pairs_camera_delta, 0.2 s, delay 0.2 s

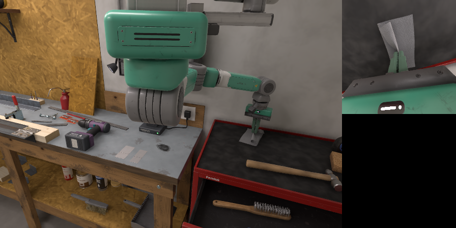R 404 78 1025, -2 91 42, -86 -23 45, 2. Base. Camera 585, 2 -91 -41

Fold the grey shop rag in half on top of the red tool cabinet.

position x=-12 y=+13 z=+18 rotation rx=-0.1 ry=+1.9 rz=+0.9 grip=+10 | base forward=+0 left=+0 turn_left=+0.0
